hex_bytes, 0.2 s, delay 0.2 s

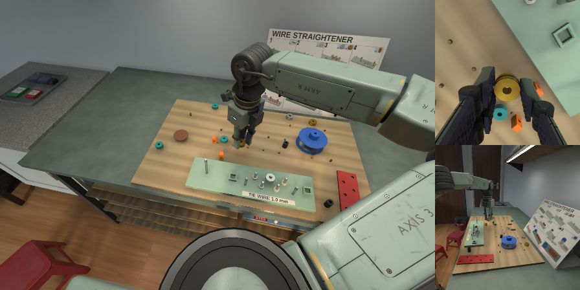R 73 451 387, 0 100 1, -74 1 -67, 26. Base. Camera 1315, 0 77 63, 100 0 0

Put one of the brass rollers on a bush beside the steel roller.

A618158278007FD835CFD800800800
